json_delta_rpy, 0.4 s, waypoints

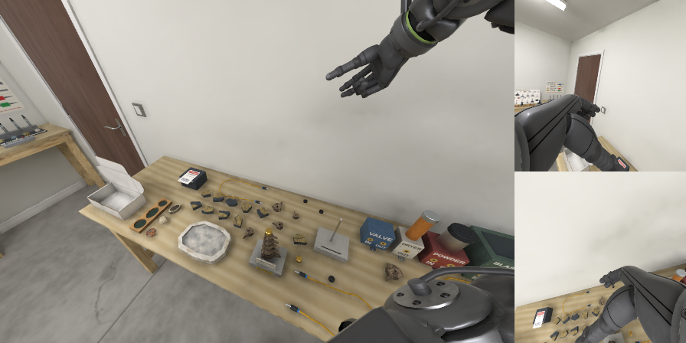R 427 -358 1513, 61 52 -60, 32 -85 -42, 81, tips 13 -10 103, 20 89 104, 5 90 105, -8 33 59, -18 32 57. L 483 253 1574, 52 -68 -52, -86 -43 -29, 81, tips 13 10 103, 18 -89 104, 3 -89 105, -11 -90 102, -24 -88 86. Base. Head -24 38. Camera 131 -35 1597, 71 -32 -62, -41 -91 0

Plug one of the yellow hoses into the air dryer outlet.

{"right": {"position": {"x": 4.2, "y": 1.3, "z": -0.1}, "rotation": {"roll": 3.3, "pitch": 0.2, "yaw": -1.5}, "grip": 0.88, "thumb": {"thumb_x": 0.0, "thumb_y": 9.9, "thumb_z": 1.0}, "index": {"index_x": 0.0, "index_y": -13.0, "index_z": 1.0}, "middle": {"middle_x": 0.1, "middle_y": -10.0, "middle_z": 0.0}, "ring": {"ring_x": 0.0, "ring_y": 0.1, "ring_z": -4.0}, "little": {"little_x": 0.2, "little_y": 0.8, "little_z": -6.2}}, "left": {"position": {"x": 0.1, "y": -0.4, "z": 0.1}}, "base": {"forward": 0.1, "left": 0.0, "turn_left": 0.0}}
